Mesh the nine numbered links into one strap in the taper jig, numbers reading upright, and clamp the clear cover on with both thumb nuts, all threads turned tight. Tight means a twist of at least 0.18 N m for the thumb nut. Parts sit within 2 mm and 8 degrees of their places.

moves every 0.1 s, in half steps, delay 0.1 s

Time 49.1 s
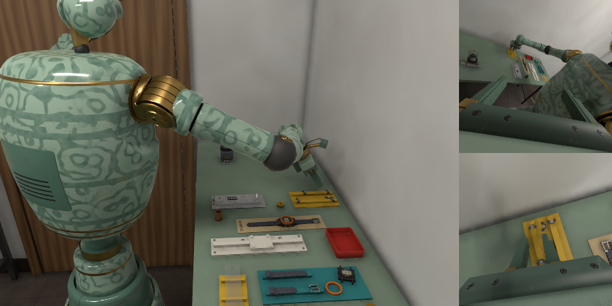C526 R582663522553585499499500400027e529600455 L391573571580530448461461417110e298593561

R546526507
R520526504
R503520503500500500500
R497514500
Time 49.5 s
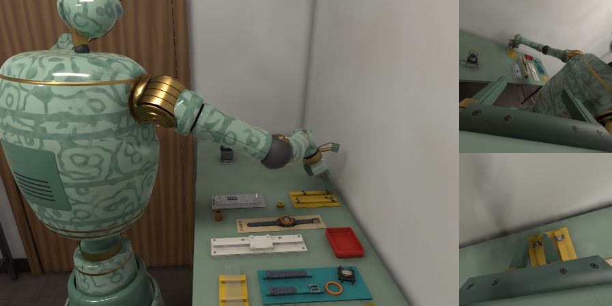C526 R591668523555584499499500400027e528602461 L391573571580530448461461417110e298593561

hold
hold
hold
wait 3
R498504499
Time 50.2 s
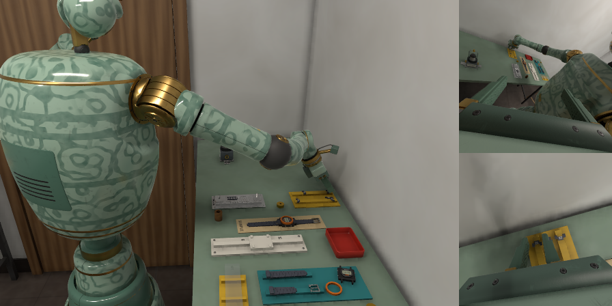C526 R591669523555584499499500400027e528603462 L391573571580530448461461417110e298593561

R498510499
R497510500
R497508500
hold
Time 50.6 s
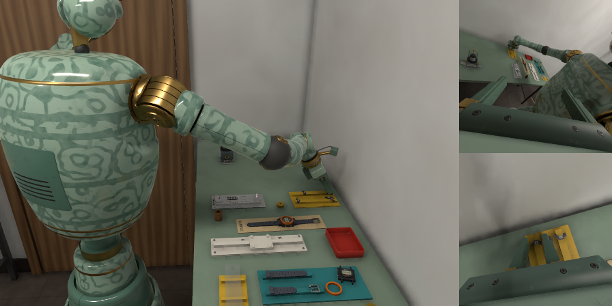C526 R590671523555584499499500400027e527604462 L391573571580530448461461417110e298593561

R501502498
hold
R500500500
hold
R498500499500498500490
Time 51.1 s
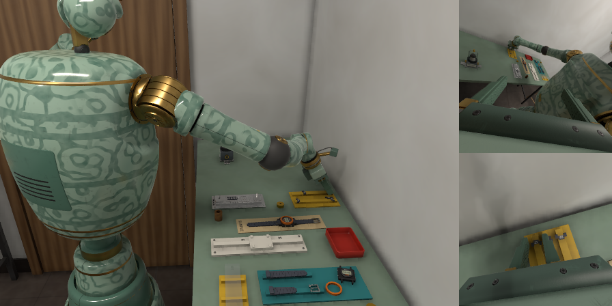C526 R590672523555584499499500400027e527604463 L391573571580530448461461417110e298593561

hold
hold
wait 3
R500492500
R498480499
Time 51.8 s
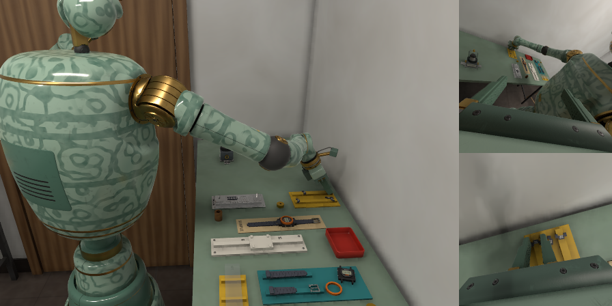C526 R590672523555584500500500400020e527604462 L391573571580530448461461417110e298593561

R484468497
R461462494
R434466489
R408480486
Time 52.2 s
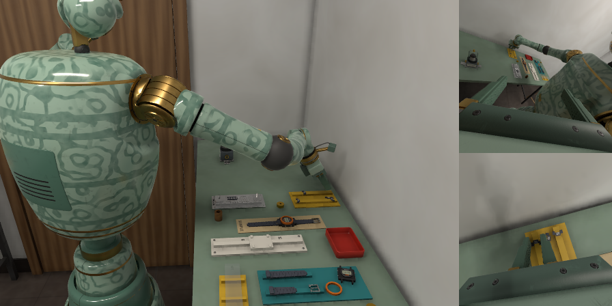C526 R587666522555584500500500400020e529602458 L391573571580530448461461417110e298593561

R391494485500498500500
R385500486
R386502484499498502500
R385502483
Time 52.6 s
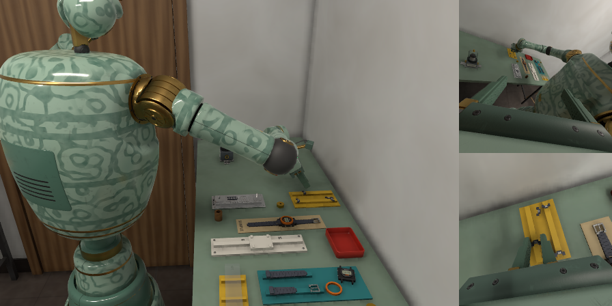C526 R565663520555583501501500400020e529600449 L391573571580530448461461417110e298593561

R385500483500498503500
R383500484
R383502484499498502500
R385500486
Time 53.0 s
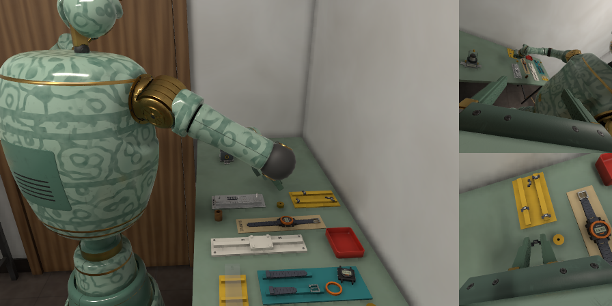C526 R542663517555584502503501400020e527603447 L391573571580530448461461417110e298593561

R388500485500498500500
R395500486
R411508489
R434518492
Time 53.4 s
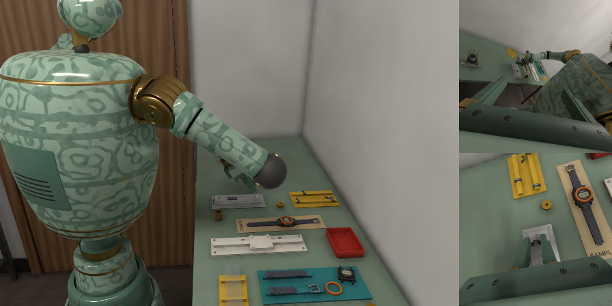C526 R518664514555584503504501400020e523611449 L391573571580530448461461417110e298593561

R458526494
R480524496
R496516499
R500510500
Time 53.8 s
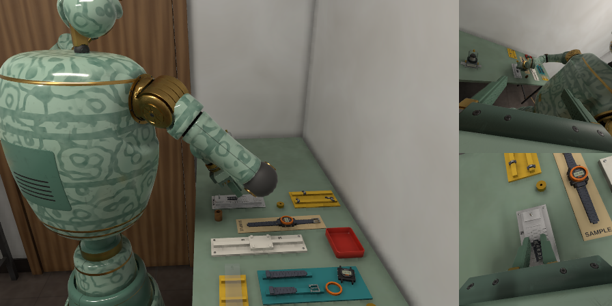C526 R508668513555584503504500400020e518618451 L391573571580530448461461417110e298593561

hold
hold
hold
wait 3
R501502498500498500500
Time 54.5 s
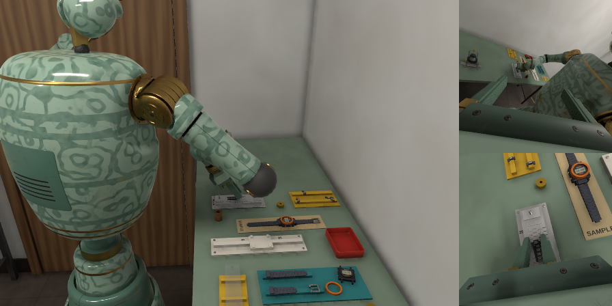C526 R508669513555584503504500400020e518618451 L391573571580530448461461417110e298593561

hold
R501504498
R500506500
hold
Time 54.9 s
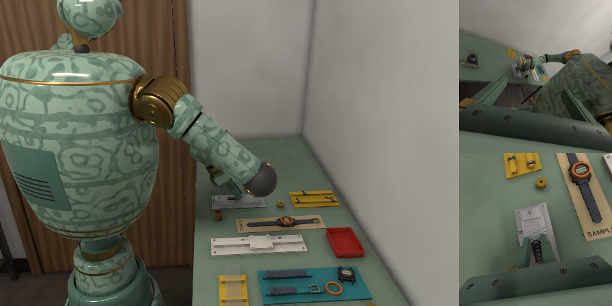C526 R509670513555584503505500400020e518617451 L391573571580530448461461417110e298593561

R498504499
hold
hold
R500500500499500502500
hold
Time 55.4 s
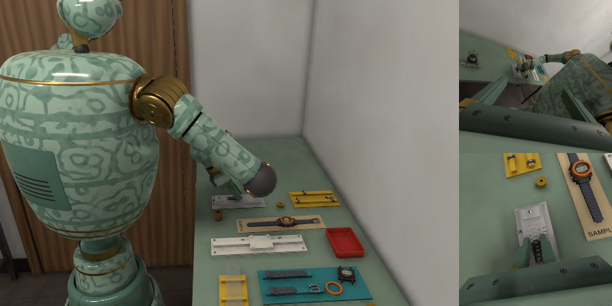C526 R509671513555584503505500400020e518618451 L391573571580530448461461417110e298593561

hold
hold
R500500497500500500505
hold
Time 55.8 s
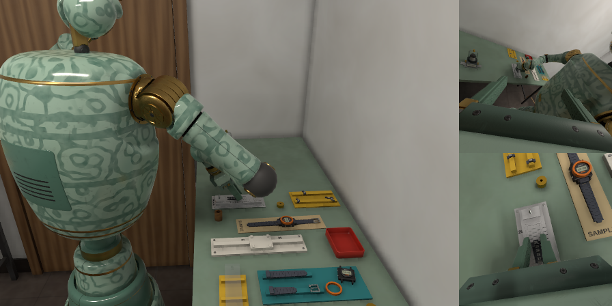C526 R509671513554584503505500400020e518618451 L391573571580530448461461417110e298593561

hold
R500500500
R500494500
R503482500
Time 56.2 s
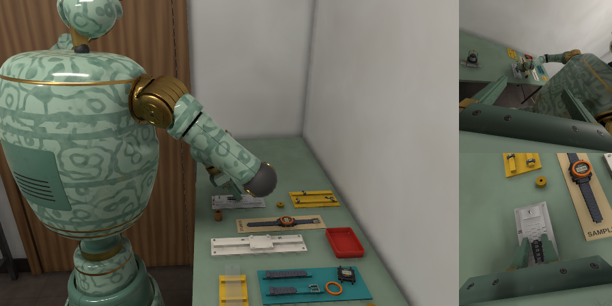C526 R509671513554584502505500400025e518618451 L391573571580530448461461417110e298593561

R518470500500500500503
R541464497
R571470499
R595486498500502503500
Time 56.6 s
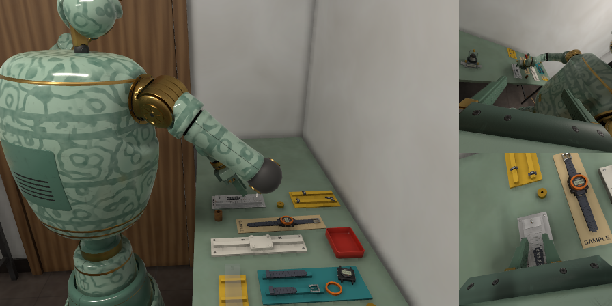C526 R514665513554584502505500400028e521614450 L391573571580530448461461417110e298593561

R611496498
R613498497500502503500
R613498497499502504500
R613498497501502506500
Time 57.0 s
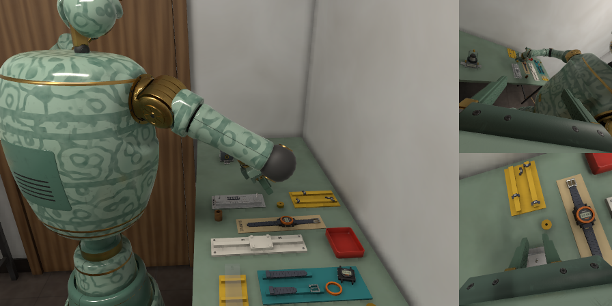C526 R538664512552585501503499400028e528602444 L391573571580530448461461417110e298593561

R615498499
R616498497502502501500
R615498496500502503500
R612500496500502503500
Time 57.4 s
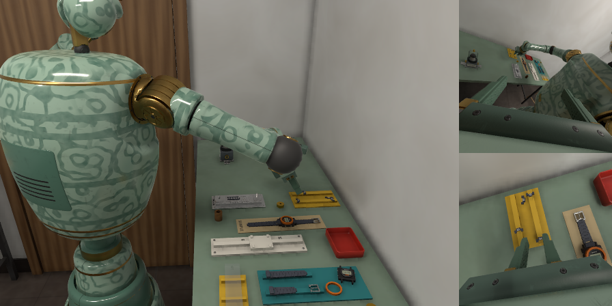C526 R562663511550587500502499400028e530595442 L391573571580530448461461417110e298593561

R609500499500502503500
R602502499500502503500
R587508499
R562522500502500501500
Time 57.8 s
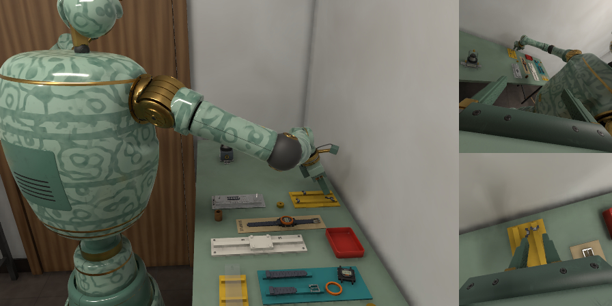C526 R585664510547588500500499400028e531595446 L391573571580530448461461417110e298593561

R537528499
R516526500
R500520500
R497512500
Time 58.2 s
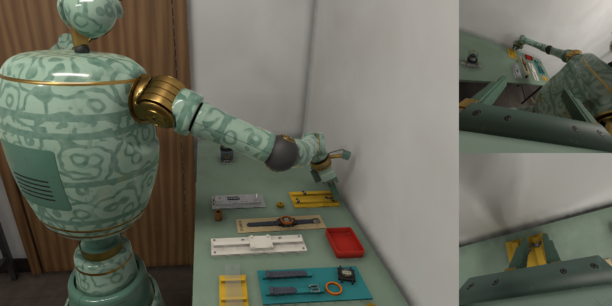C526 R592669510547588500500500400028e530598451 L391573571580530448461461417110e298593561

hold
hold
hold
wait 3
R498504499500502500500
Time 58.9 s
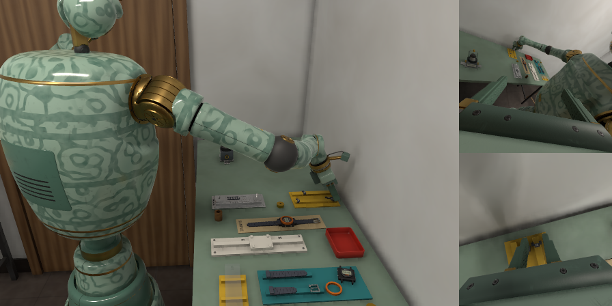C526 R592670510547588500500500400028e530599452 L391573571580530448461461417110e298593561

R499508502500504500500
R499508502500504500500
R500504500
R500504497
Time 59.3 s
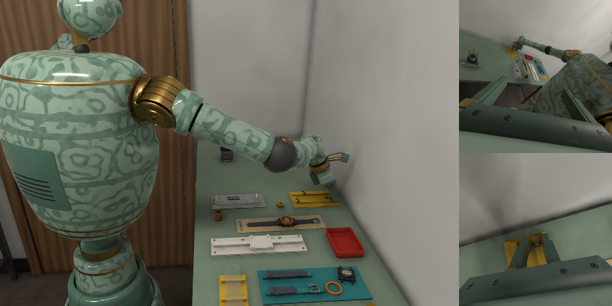C526 R592671511547588499498500400028e529600453 L391573571580530448461461417110e298593561

hold
hold
R500500500500500500490
hold
hold
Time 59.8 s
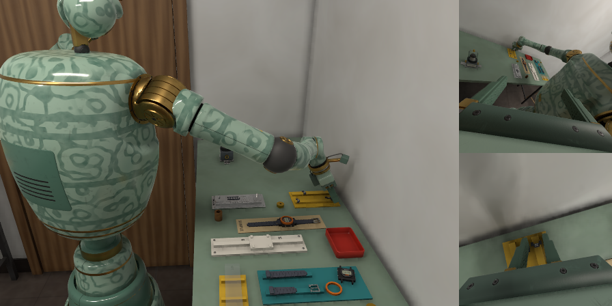C526 R592672510547588499498500400028e529600453 L391573571580530448461461417110e298593561

hold
hold
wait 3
R500496500
R500486500
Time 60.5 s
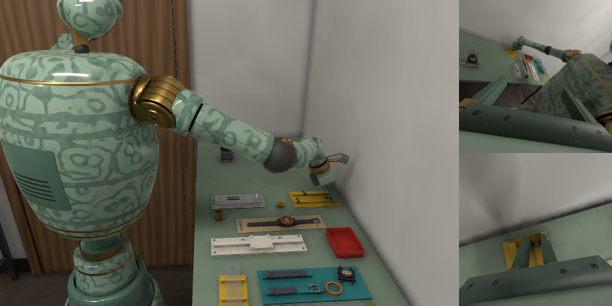C526 R592672510547588499498500400021e529601453 L391573571580530448461461417110e298593561

R496472499500504500500
R483462499500518500500
R467462499500534500500
R450474501500552500500
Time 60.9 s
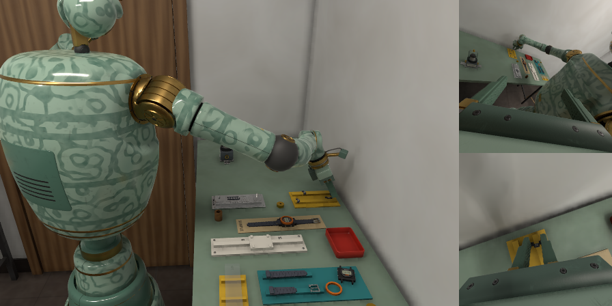C526 R589666510547588495490500401021e530599452 L391573571580530448461461417110e298593561

R438488503499564502500
R433496502499570502500
R432500501499572502500
R430500500499572502500
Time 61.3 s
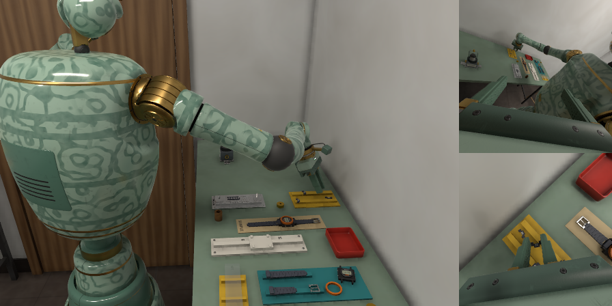C526 R577664511540588476447501415021e529601457 L391573571580530448461461417110e298593561

R429500501499572502500
R431500503499572502500
R431500503499572502500
R431500503499572502500
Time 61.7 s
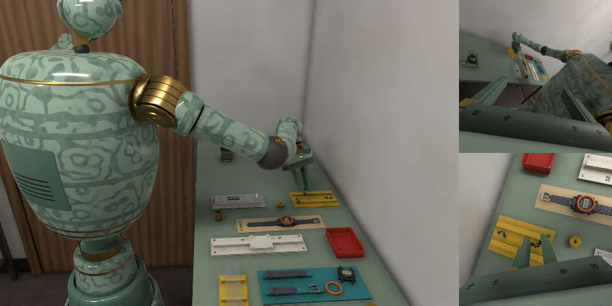C526 R563664511522588459412500453021e526605465 L391573571580530448461461417110e298593561

R430500500499574502500
R429500501499574502500
R429498501499572502500
R430498500499572502500
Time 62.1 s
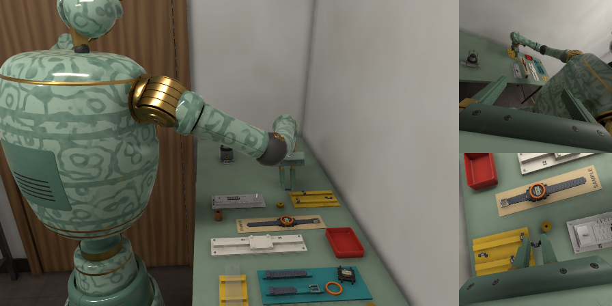C526 R548664512499588453400501503021e526604469 L391573571580530448461461417110e298593561

R430500500500572503500
R430500500500572503500
R429498501500572503500
R429498501499574502500
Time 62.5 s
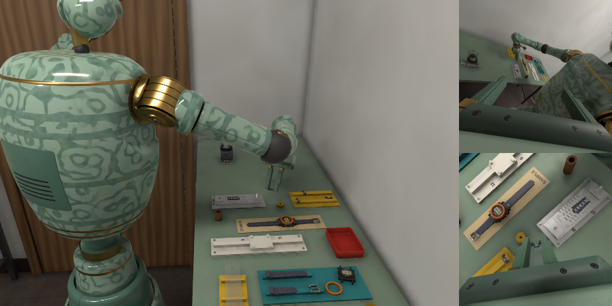C526 R534664512476588460414500551021e528601467 L391573571580530448461461417110e298593561

R430498500499574502500
R430500500500572503500
R432500501500572503500e501496442
R433498502502568501500
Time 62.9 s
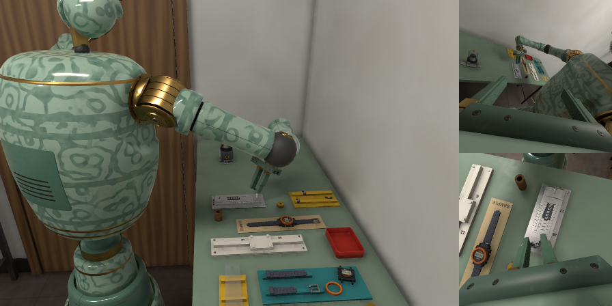C526 R520664512459588477451500587021e530599457 L391573571580530448461461417110e298593561

R439500502502562501500
R452512502500550503500
R466522500500536503500
R482524500500520500500
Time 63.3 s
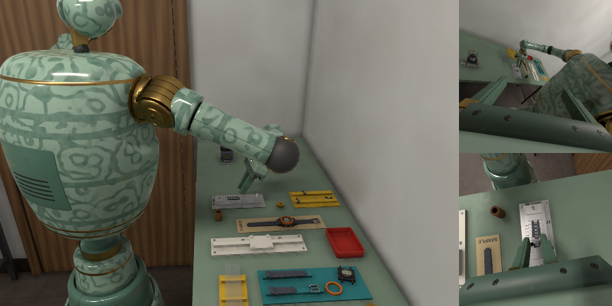C526 R508666513453588495489500599021e530597447 L391573571580530448461461417110e298593561

R493520499500508500500
R497514500
R500508500
hold
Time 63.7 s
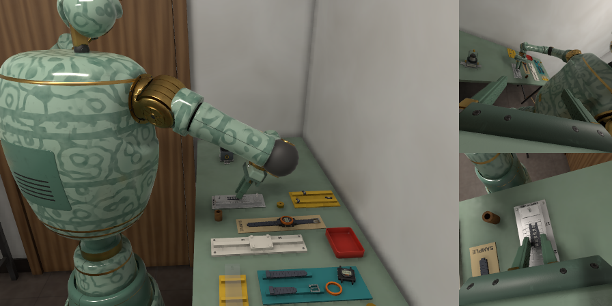C526 R507669513453588498495500600021e529599445 L391573571580530448461461417110e298593561

hold
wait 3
R500502500501500498500
R498504499
R498506499
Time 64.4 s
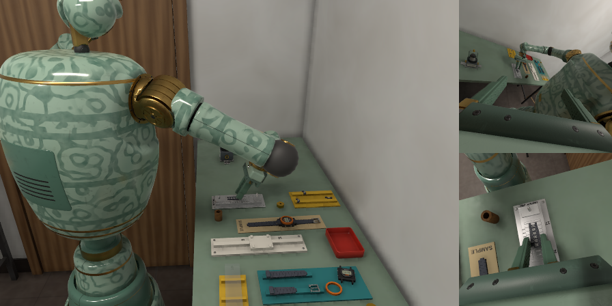C526 R507670513453588498495500600021e529599445 L391573571580530448461461417110e298593561

R498506499
R500504500
R500504500
hold
hold
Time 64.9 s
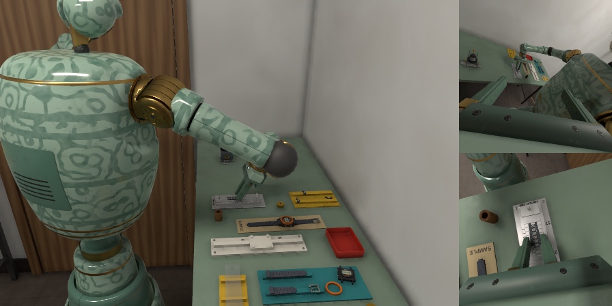C526 R507671513453588498495500600021e529600445 L391573571580530448461461417110e298593561

hold
hold
hold
R500500500
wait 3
R500500500500500500510
R500500500500500500504
hold
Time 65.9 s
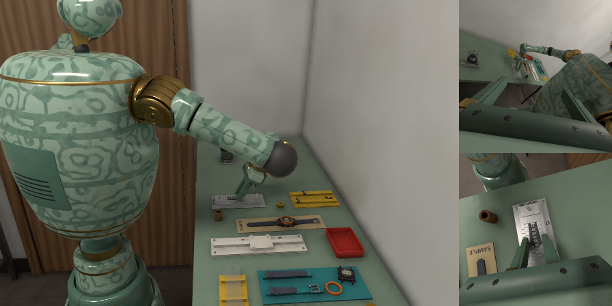C526 R507671513453588498495500600032e529600445 L391573571580530448461461417110e298593561

hold
R500496500
R500486500
R506474499500494500504
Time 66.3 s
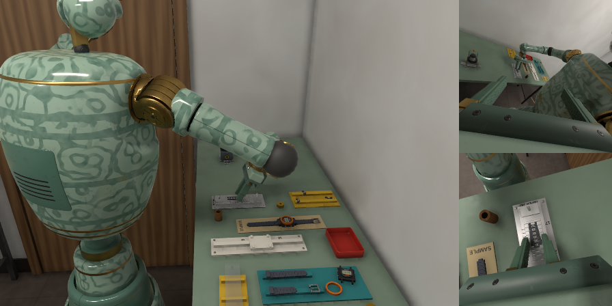C526 R507671513453588498495500600025e529600445 L391573571580530448461461417110e298593561

R514464501500478500500
R526466503502460501500
R538478508500442503500
R546492507499430502500
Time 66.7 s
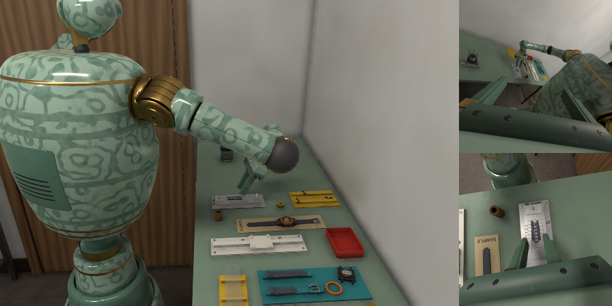C526 R510664513454588491480499598029e530598448 L391573571580530448461461417110e298593561

R549498509500424500500
R551500508498424499500
R549500507498424499500
R549500507498424499500
